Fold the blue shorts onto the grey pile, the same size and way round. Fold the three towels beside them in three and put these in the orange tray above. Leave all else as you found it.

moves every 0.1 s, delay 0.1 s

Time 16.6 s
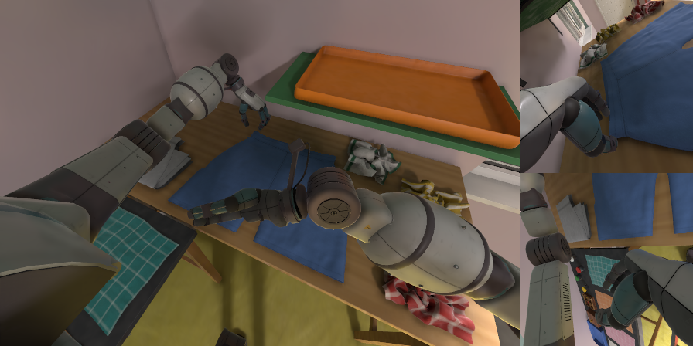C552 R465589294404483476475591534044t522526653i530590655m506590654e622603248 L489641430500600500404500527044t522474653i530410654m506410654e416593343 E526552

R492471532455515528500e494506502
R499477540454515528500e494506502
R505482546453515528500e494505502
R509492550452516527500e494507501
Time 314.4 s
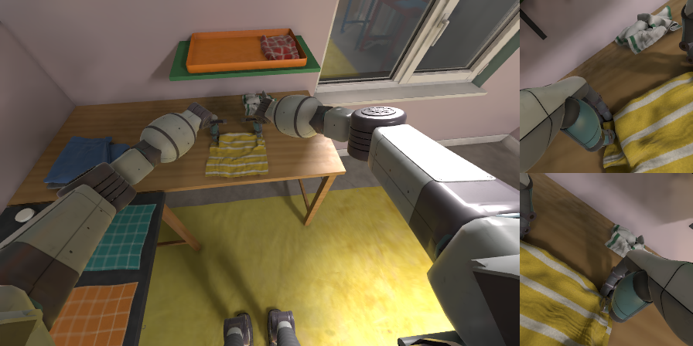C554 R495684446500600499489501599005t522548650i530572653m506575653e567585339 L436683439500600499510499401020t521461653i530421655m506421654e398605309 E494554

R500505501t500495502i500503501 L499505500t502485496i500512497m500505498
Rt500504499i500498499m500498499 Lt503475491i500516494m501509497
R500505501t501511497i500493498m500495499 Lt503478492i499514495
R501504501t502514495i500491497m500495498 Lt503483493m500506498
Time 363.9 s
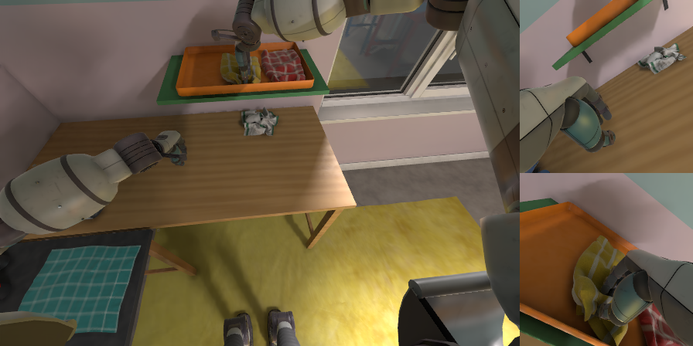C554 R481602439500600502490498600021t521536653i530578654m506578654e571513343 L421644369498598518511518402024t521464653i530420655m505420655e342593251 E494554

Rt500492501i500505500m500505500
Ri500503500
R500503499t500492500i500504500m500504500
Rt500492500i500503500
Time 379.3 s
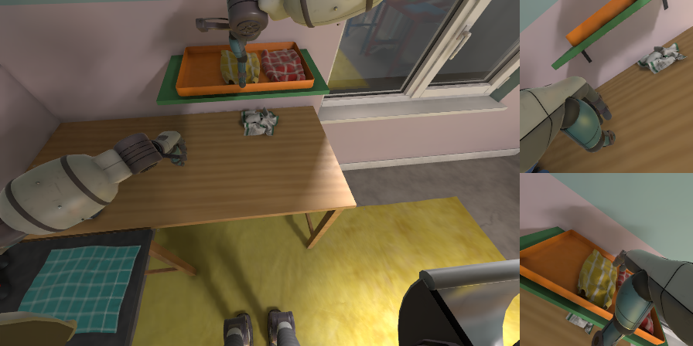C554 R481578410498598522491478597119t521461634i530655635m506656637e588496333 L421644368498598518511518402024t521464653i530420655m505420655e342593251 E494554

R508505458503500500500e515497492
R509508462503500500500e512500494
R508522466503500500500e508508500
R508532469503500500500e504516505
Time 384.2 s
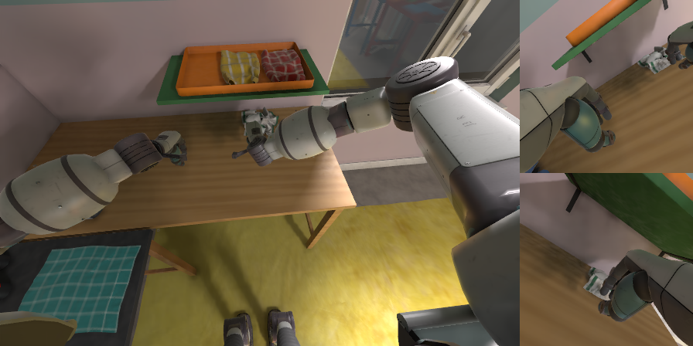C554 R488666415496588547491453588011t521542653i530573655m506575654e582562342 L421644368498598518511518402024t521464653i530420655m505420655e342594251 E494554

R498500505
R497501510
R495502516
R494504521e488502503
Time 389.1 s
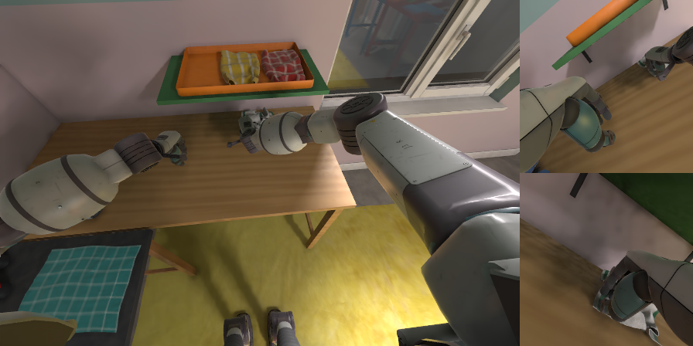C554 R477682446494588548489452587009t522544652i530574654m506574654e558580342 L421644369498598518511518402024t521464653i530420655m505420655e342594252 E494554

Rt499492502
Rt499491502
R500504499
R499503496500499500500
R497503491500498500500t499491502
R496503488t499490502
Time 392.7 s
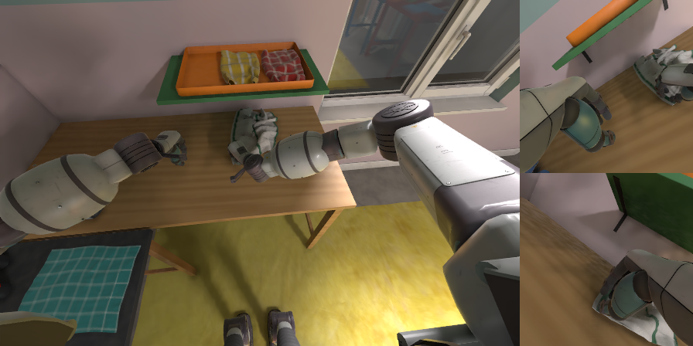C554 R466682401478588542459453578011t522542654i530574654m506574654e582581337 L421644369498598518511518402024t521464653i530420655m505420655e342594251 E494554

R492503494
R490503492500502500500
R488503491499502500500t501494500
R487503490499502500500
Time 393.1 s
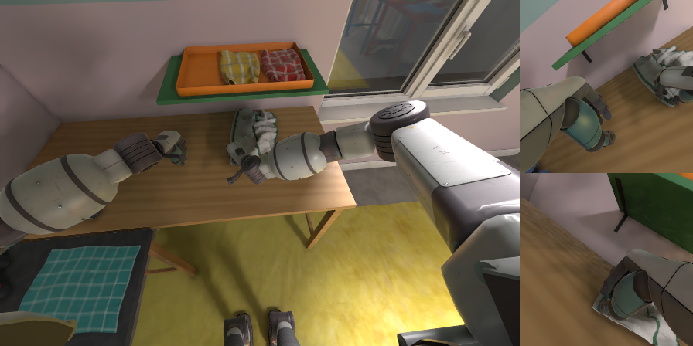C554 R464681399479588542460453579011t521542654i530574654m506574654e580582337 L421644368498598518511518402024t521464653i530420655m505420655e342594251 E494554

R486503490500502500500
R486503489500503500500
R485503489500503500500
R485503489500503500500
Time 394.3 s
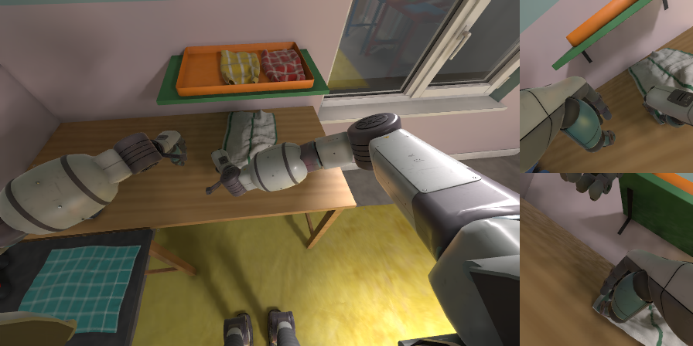C554 R450682389482588544467453582012t521542653i530574654m506574654e569590336 L421644369498598518511518402024t521464653i530420655m505420655e342594251 E494554

hold
R500502499
R500497499499500500500t502495501
R500491499e502492503
R500482500498500500500e503485505 L500501500
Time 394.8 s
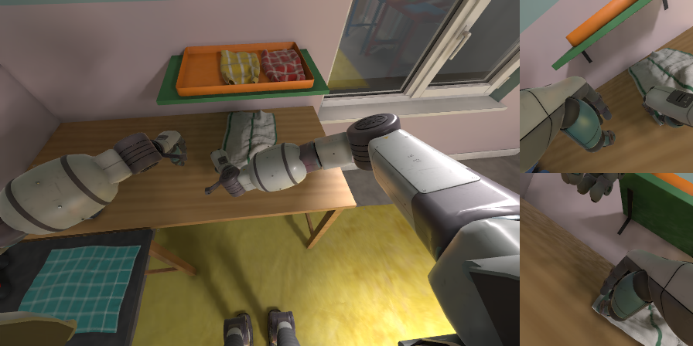C554 R450681388483588544467453582012t522542654i530574654m506574654e569590336 L421644368498598518511518402024t521464653i530420655m505420655e342594251 E494554

R502477500497501499500t499501499i500502500m500501500e505482506 L500502500500501500500t500501500i500499500m500499500
R504475499496501498500t499502499e507481506 L500503500499501500500
R507479497495501498500m500502500e509481506 L500504500498501500500
R514479497494502498500t499499499i500502500m500503500e514478505 L502505501498501500500t500502500i500498500m500498500
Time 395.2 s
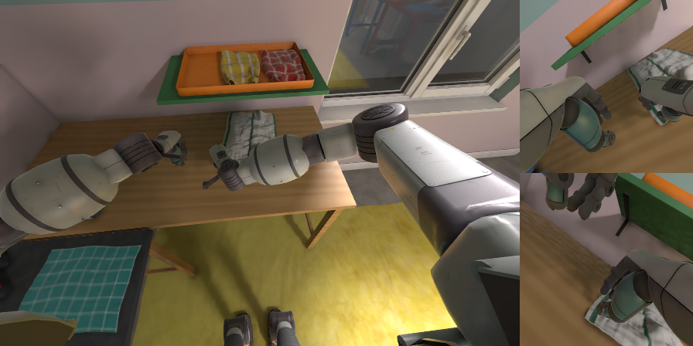C554 R450673388484590540467457584016t522539654i530575654m506575654e571584339 L421645369498598517510517402025t521464653i530419655m505419655e342594251 E494554

R522481497493502497500e520477504 L504506502i500499500
R530484497492503497500t499496500i500504500m500504500e526477501 L507507502498502500500t500503500i500497500m501497500
R535486497492503497500t500498500i500503500m500502500e529477499 L508507503t500501500i500499500m501499500
R537488497492503497500t500496500i500504500m500504500e530478497 L509507504498502500500t500503500i500497500m500497500
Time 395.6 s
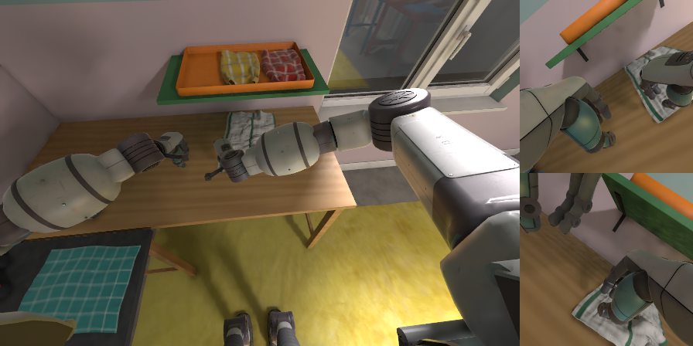C554 R458666386488594533469465588020t521538653i530578654m506579654e578575340 L422647369498599515508515401029t521467653i530418655m506417655e343594253 E494554

R537492498492502497500t500498500m500502500e529480496 L510510504498501499500t500501500i500499500m500499500
R535497498492502498500t500496500i500504500m500504500e527484495 L510511505497501500500t500503500i500497500m500497500
R533498501493503498500t500498500i500502500m500502500e524485495 L510510506497502500500t500501500i500499500m500499500
R532500501493503498500t500496500i500503500m500503500e522487494 L513510508497502500500t500503500i500497500m500497500
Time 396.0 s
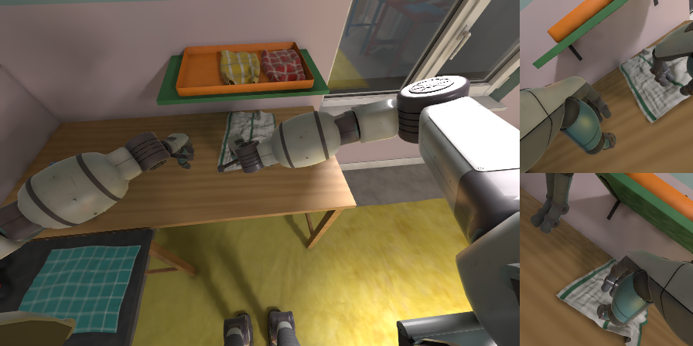C554 R473662385492597523471475592028t521534653i530582654m506582654e590567338 L426650371499599512506512401033t521469653i530415655m506415655e345597256 E494554

R532500502494503498500t500498500e521488494 L514511509497502500500t501501500i500499500m500499500
R532500502494503498500t500496500i500503500m500503500e521488493 L517511510497502500500t501503500i500497500m500497500
R532501502494503498500t500498500e520488493 L518512511496502500500t500501500i500499500m500499500
R533500504494503498500t500497500i500503500m500503500e521487492 L521513512496502500500t500503500i500497500m500497500
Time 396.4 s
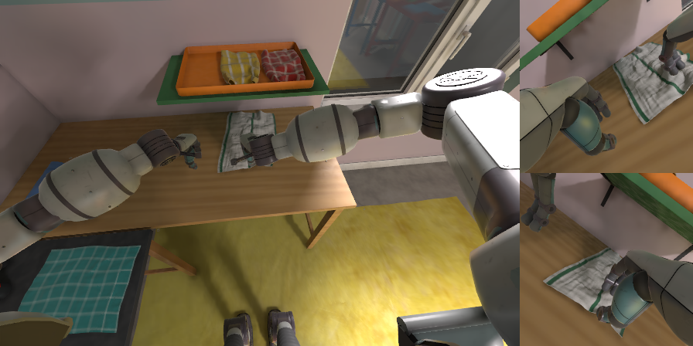C554 R486662385495599515474484595034t521531653i530586654m506586654e599563336 L431654374499600508503508400038t521471653i530412655m506412655e350601262 E494554

R533499504494503498500e520487492 L522514513496502500500t500502500i500499500m500499500
R531501504494503499500t500497500i500502500m500502500e518489492 L522513512497502500500t500503500i500498500m500498500
R527500504495503499500i500502500m500502500 L520512511i500499500m500499500
R521500504496502499500 L516510509498501500500t500502500i500499500m500499500
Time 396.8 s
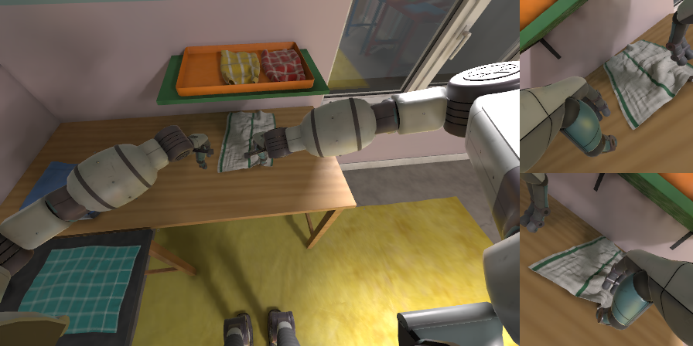C554 R499662386498600508478492597040t521528653i530589654m506589654e607558332 L440659378500600502501502400043t521474653i530410655m506410655e357605270 E494554

R515500502497501499500 L511508507i500499500
R508500501498501499500 L506503504
hold
R500500500
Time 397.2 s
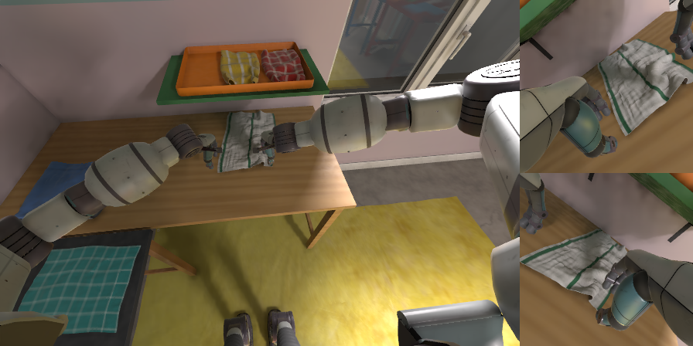C554 R505662387499600503480496598043t521527653i530590654m506590654e611556330 L444663381500600500500500400046t521475653i530409655m506409655e361608274 E494554

hold
hold
R501502503 L501502502
R501504507500502500500 L502504505t500499500i500501500
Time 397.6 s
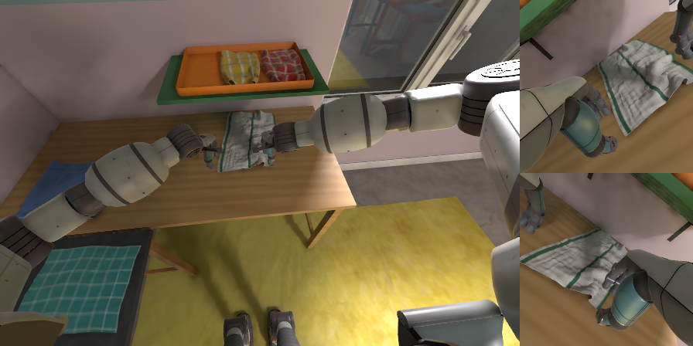C554 R506662387499600503480497598043t521527653i530590654m506590654e611556331 L445663381500600500500500400046t521475653i530409655m506409655e362608274 E494554

R501508510499503500500 L504507507
R501510512499504500500 L504509509m500501500
R501513514498505500500e489504506 L505512510499500499500
R501514514498506500500 L505514511i500501500
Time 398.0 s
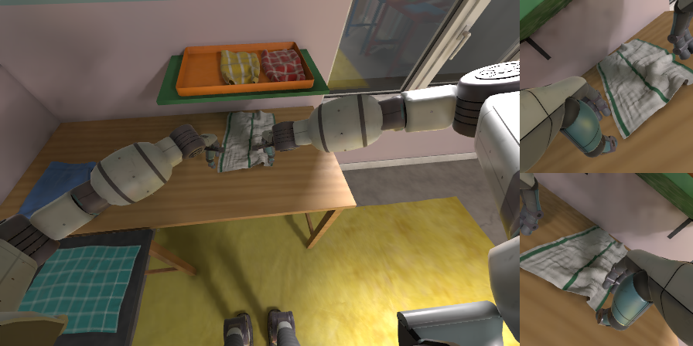C554 R506665390499600502484498599043t521526653i530590654m506590654e609557331 L446665384500600500500500400045t521474653i530410655m506409655e364609275 E494554

R501515515499506499500 L506515511t500499500
R502516513499505499500t501500500m500499500 L504515510500499500500m500501500
R501516512499505499500t501502500 L505516509
R502516510499505500500t501506500i499497500m500498500 L505516508
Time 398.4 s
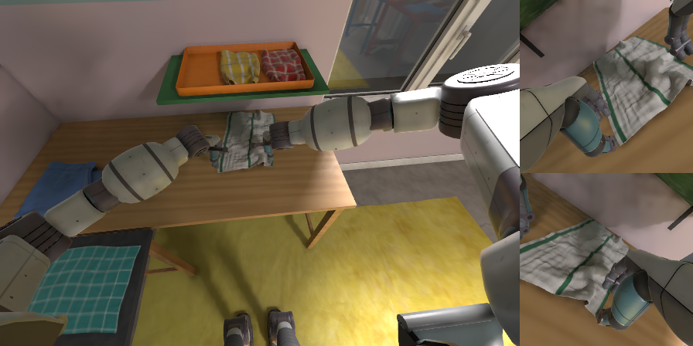C554 R507670395500600500491500600043t521526653i530590654m506590654e604560333 L448670387501600499500499400043t521474653i530410655m506410655e368612278 E494554

R501517508t500499500i499501500m499500500 L504517507
R501515507500502500500t500498500i500500501m500501500e492508502 L503515506e506503504
R500512505m500501500e493505502 L502512504
R500509503501501500500i500499500e495504501 L501509503
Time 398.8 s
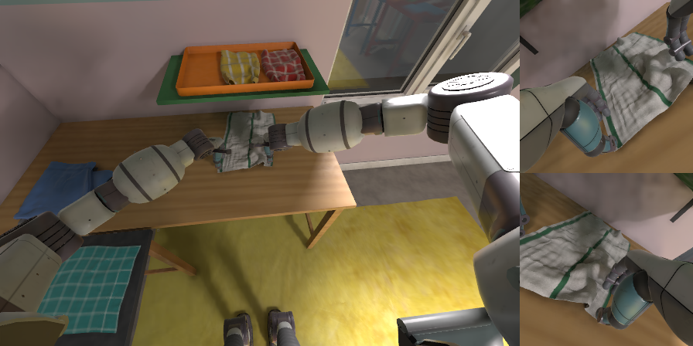C554 R507677399500600498496502600041t521528653i530590654m506589654e601564334 L450677391501600499500499400043t521474653i530410655m506411655e372614279 E494554

hold
R500502500
L500499500
hold
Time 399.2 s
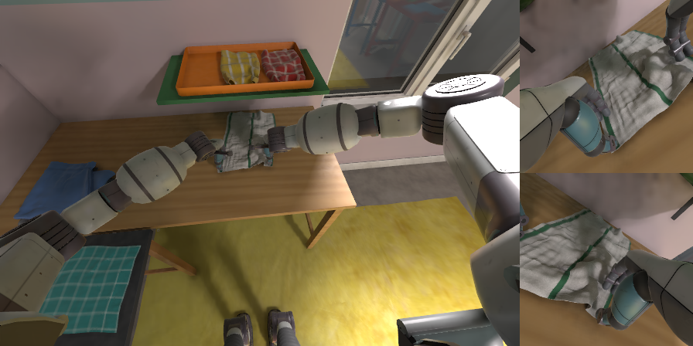C554 R507680400500600499497501600042t521527653i530589655m506590654e600566335 L450679392501600499500499400043t521474653i530410655m506411655e372614280 E494554

hold
R500503500 L500503500
R500508500 L500508500
R500513500 L500513500
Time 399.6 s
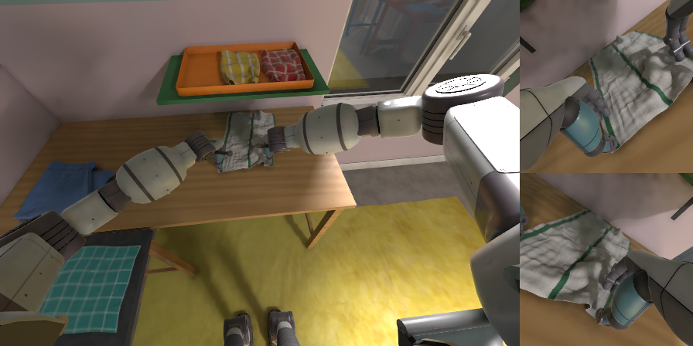C554 R507680400500600499497501600042t521527653i530589655m506590654e600566335 L450680392501600499500499400043t521474653i530410655m506411655e373615280 E494554

R500514500 L500515500
R500512500 L500512500
R500509499 L500510499
R500508499 L500509499
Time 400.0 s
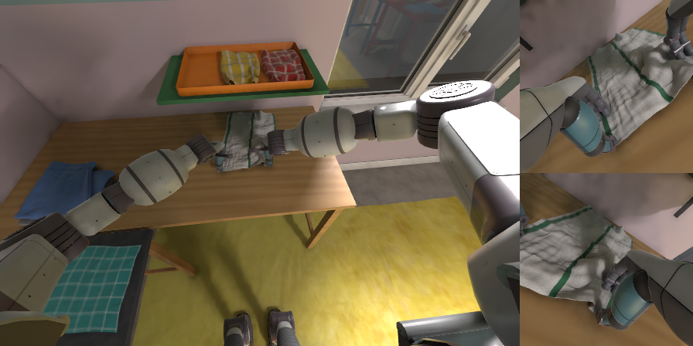C554 R507684401500600499497501600041t521527653i529588654m506589654e598569335 L450683392501600500501500400042t521474653i530412655m506412654e374616280 E494555

R500506500 L500508499m500499500
Rt500499501i501501501 L500507500m500499500
R501505500t500501500i501500500 L500506500
R501504500t501505500i500497500m500498500 L500505500
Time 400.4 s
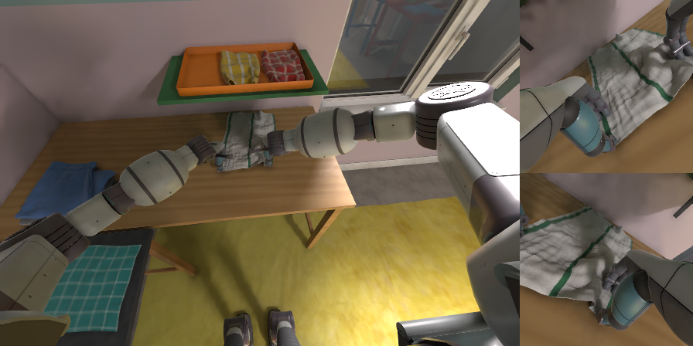C554 R507684401500600500497500600041t521527653i529589654m506589654e598569335 L450684393501600500501500400042t521473653i530411655m506411654e374616280 E494554

Rt501507499i500495499m500497499 L500504500
R500503501t500505499
Ri500497500m500499500 Lm500499501
Rt500500501i500500501 Lt501501501
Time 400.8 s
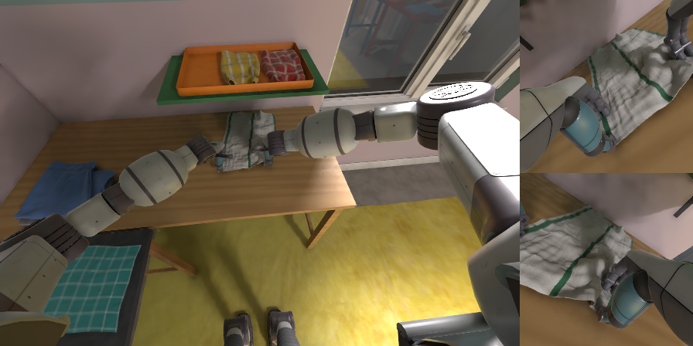C554 R507684401500600500497500600035t522532652i529586654m506587654e599569335 L450683392501600500501500400042t521473653i530410655m506411654e374616280 E494554

Rt500498501 Li500501500
hold
Rt500499500m500499500 Lt500499500i500502500m500501500
Rt500499500 Lt500495499i500503500
Rt500498500 Lt501487498i500507499m500504499
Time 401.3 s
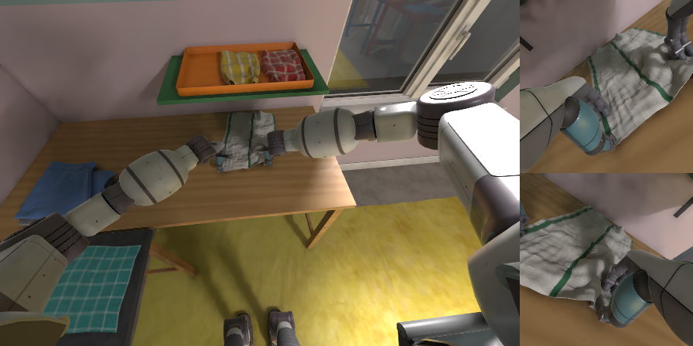C554 R507684401500600500497500600033t521532653i529584654m506586654e599569335 L450683392501600500501500400041t521472654i530411655m506411654e374616280 E494554

R501504500t500497501m500501501 Lt502481495i500512497m500506498
Rt500500501i500500501m500500501 L500505499t502481495i500513497m500507498
Rt500502500i500499500 Lt501485496i500511498m500507499
R501505500t501511498i500493499m500496499 Lt500495499i500505499m500504500
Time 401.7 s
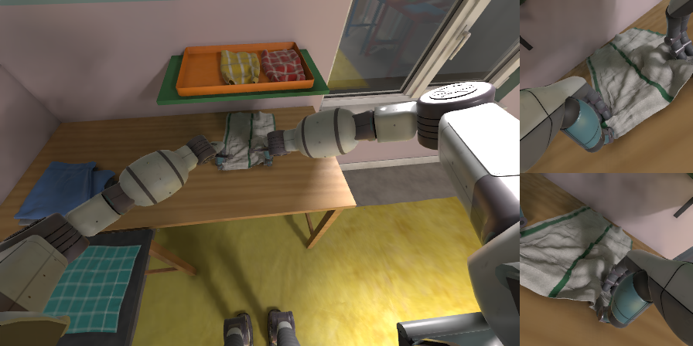C554 R507684400500600500497500600033t521532653i529584654m506586654e599569335 L450684392501600500501500400014t523454649i530423652m506418652e374616279 E494554

Rt501517496i500489497m500494498 L501504500t499502502i500500501
Rt501511497i500492498 L501505500t499506503i500498501m500500501
Rt500502500i500498500m500498500 L500505499t499507503i500497502
Rt500496501i500502501 Lt499506502i500496502m500499502
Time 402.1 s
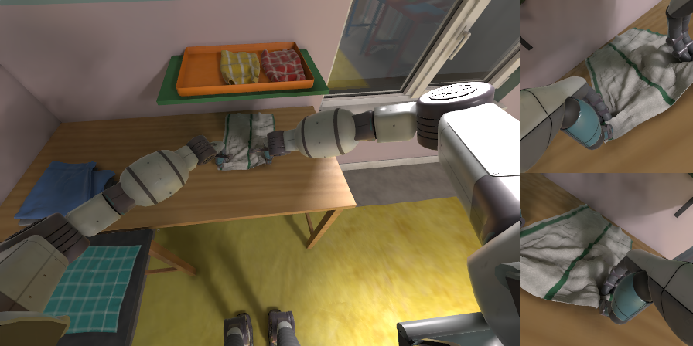C554 R507684401500600499497501600012t522545650i529575652m506580653e599569334 L450684392501600500501500400006t523451650i530428652m506422652e374616279 E494554

R500504500t499494502i500503501m500501501 Li500496502
R500505500 Lt499505502
Rt500495501i500503501 Li500496501m500500501
Rt500495501m500501501 Lt500504501
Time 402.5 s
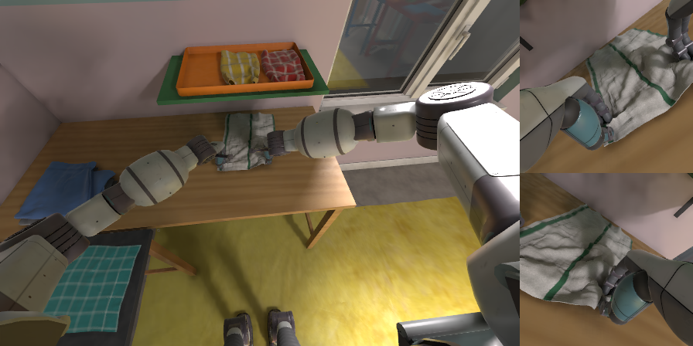C554 R507684401500600500497500600015t522542651i529576653m506580653e598569335 L450684393501600500500500400011t522456652i530426653m506422653e374616280 E494554

Ri500504501 Lt500505501i500496501m500499501
Rt500494502i501505502 Lt500508501i500495501m500497501
Rm500501501 Lt500509501i500494501m500496501
R501505500t500494502i500505502 L500506500t500509501
R501505500t500494501i500505501m500501501 L500505500t499508501i500494501m500496501
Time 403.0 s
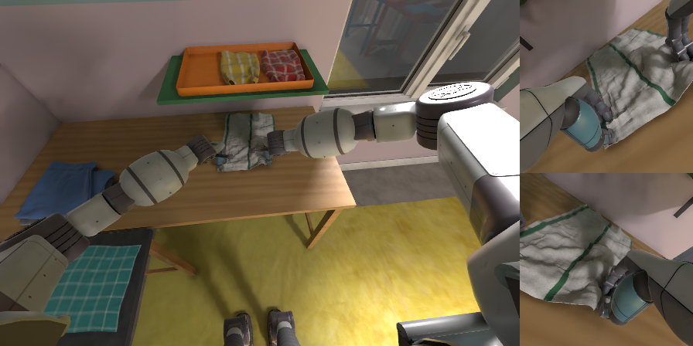C554 R507684401500600500497500600020t522539652i530577654m506581654e598569335 L450684393501600500500500400018t522460652i530423653m506421653e374616280 E494554

R501504501t500498501i500502501m500500501 Lt500503501i500497501m500499501
Rt500501500i501500500 Lt500498501i500499501
Rt501510498i500495499m500497499 Lt501487497i500506499m500503499
Rt501517495i500490497m500495498 Lt502477493i500513496m500507498
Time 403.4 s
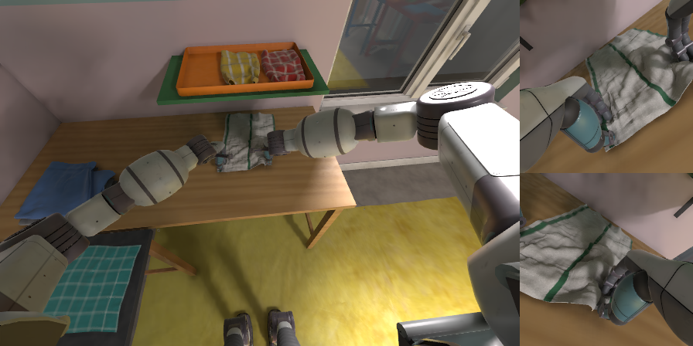C554 R507684401500600499497501600021t522538653i530578654m506580654e599569335 L450683392501600499500499400022t521463653i530421654m506421654e374616280 E494554

Rt502520494i499488496m500494498 L500505500t503475491i500515495m500509497
Rt502520493i499487496m500493498 Lt502483493i500511496
R500503499i500489496 L500504499i500510497m500504499
Rt502514495m500495499 Lt501487496
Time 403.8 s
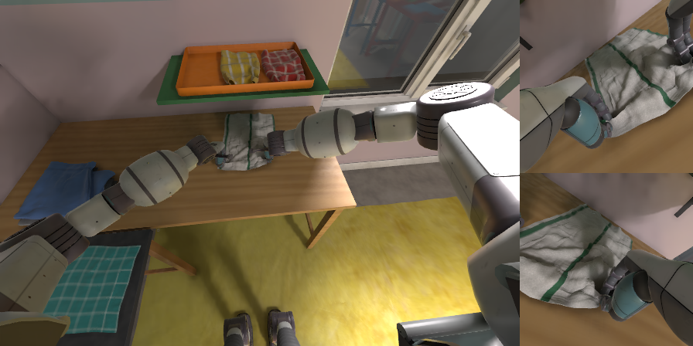C554 R507684400500600499497501600001t523551649i529571652m506575652e599569334 L450684392501600499501499400000t523447648i530429652m506428651e374616279 E494554

R500504500t501511496i500490497m500497499 Lt501490497i499510497m500502500
R500505500t500506498i499493498m500499500 L501506500t501493498i499508498m500501501
Rt500502500i499496500m500500501 Lt500498500i499505499m500500501
R501506500t499499501i500498500m500501501 Lt500501501i500503500m500498502
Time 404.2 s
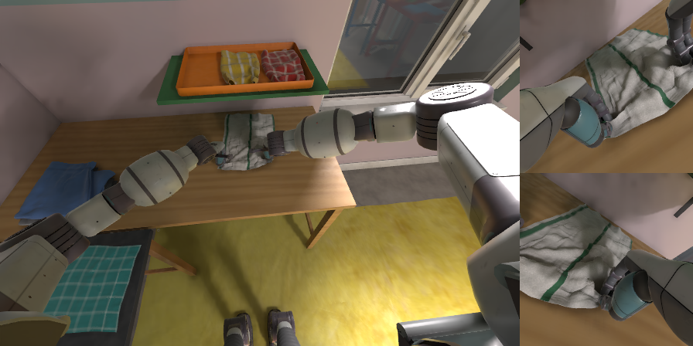C554 R507684401500600500497500600000t523551650i530571653m506572652e599570335 L450684393501600500501500400000t523447649i529429653m506430652e374617280 E494554

Rt500500501i500497500 Lt500500501m500499501
Rt500505499i500495499m500499500 Lt500496499i500504499
Rt501508497i500494498m500497499 L500507499t501493498i500506499m500502500
R501506500t502518493i500487495m501494498 Lt502484494i500511496m500505498
R501505500t502521491i500485494m501494497 Lt502480492i500514495m500506498
Rt502522491i499484494m501494498 L500506499t502479491i500515494m501506498
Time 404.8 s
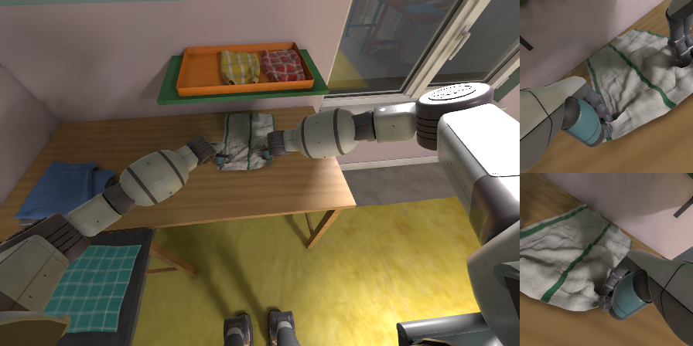C554 R507684401500600500497500600000t522550651i530569653m506571653e599570335 L450684393501600500501500400000t522449651i530430653m506431652e374617280 E494554

Lt502478491i499516494
Rm500494498 L500505499
Rt503523490i500483493m500493497 Li499517494
Lt503478490i500518493m500504498
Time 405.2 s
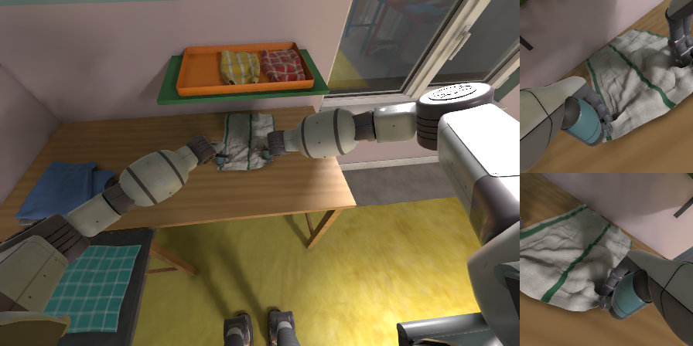C554 R507684401500600500497500600000t522550651i529569653m506570653e599570335 L450684392501600500501500400000t522448651i529429654m507434652e374617279 E494554

R501504500 Lt503477490
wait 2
R501500498 L500501499
R501495497 L500496498
R500487496 L500489497
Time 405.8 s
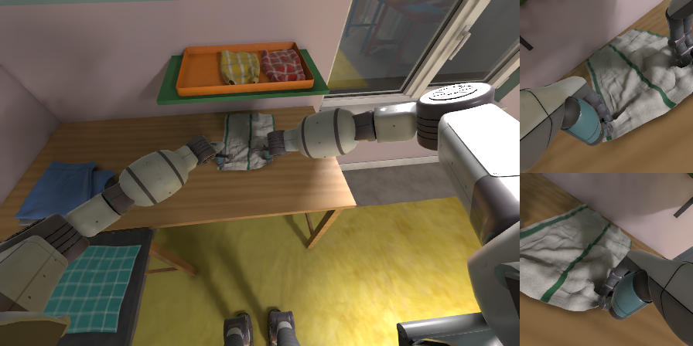C554 R507684401500600500497500600000t523550651i530569653m506570653e599569334 L450684392501600500501500400000t522448651i530429654m506435652e374616279 E494554

R499480495500499500500 L500481496500499501500
R500476492500498499500e508484499 L499477493
R502476489500498499500e509483499 L499477491
R501475489e510483498 L499476491
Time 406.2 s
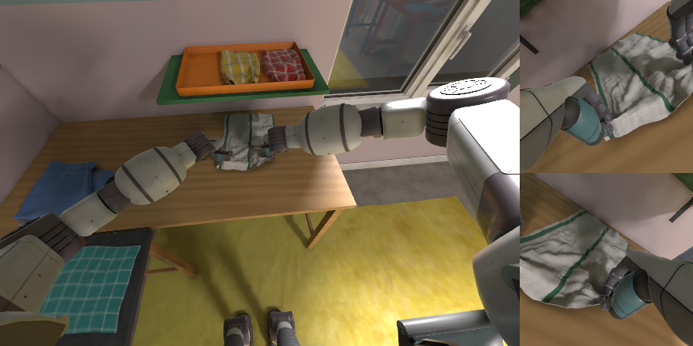C554 R507678399500600500497500600000t523550651i530569653m506570653e602565333 L450678391500600500501500400000t522448651i530429654m506435652e372615279 E494554

R500475488500499500500e511485497 L500475490500500500500
R500476487500498500500e512486496 L500475489
R501476486501498500500e512486496 L499475487501499500500
R501476485501498500500 L499474487
